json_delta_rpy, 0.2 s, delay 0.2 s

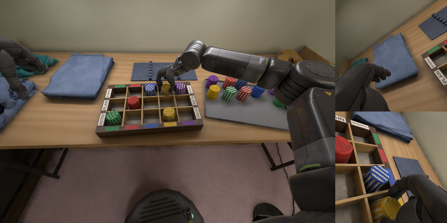R 601 -108 62, 0 0 -100, 77 64 0, 36, tips 15 21 124, 24 71 125, 6 72 125, -10 40 65, -21 40 58. L 497 284 237, 0 0 -100, -100 0 0, 96, tips 15 12 123, 21 -106 124, 4 -106 125, -13 -107 122, -28 -104 102. Base. Head -11 43. Camera 154 -16 468, 59 -14 -79, -19 -98 3

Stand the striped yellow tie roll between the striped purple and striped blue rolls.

{"right": {"position": {"x": 0.0, "y": 0.2, "z": -0.8}, "grip": 0.59, "middle": {"middle_x": 0.0, "middle_y": 1.0, "middle_z": 0.0}}}
